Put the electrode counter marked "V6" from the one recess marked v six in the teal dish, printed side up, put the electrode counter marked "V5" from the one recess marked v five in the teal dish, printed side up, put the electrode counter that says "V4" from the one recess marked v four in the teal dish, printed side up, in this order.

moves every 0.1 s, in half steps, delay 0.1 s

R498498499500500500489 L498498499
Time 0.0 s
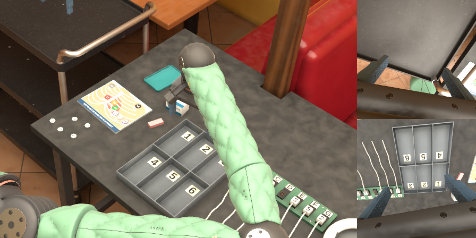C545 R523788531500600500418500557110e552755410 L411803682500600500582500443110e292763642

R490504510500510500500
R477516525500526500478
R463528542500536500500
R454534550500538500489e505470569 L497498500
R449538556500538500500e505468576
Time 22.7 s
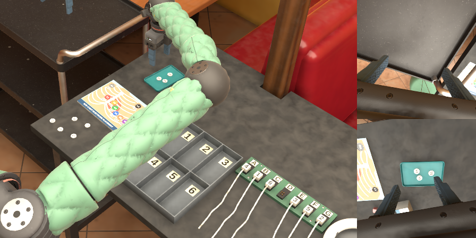C545 R502827644500600500561500579069e528745521 L411803682500600500582500443110e291763642

hold
hold
hold
hold
hold
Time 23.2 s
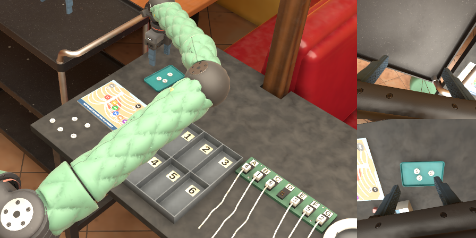C545 R502827644500600500561500579069e528745521 L411803682500600500582500443110e291763642

done
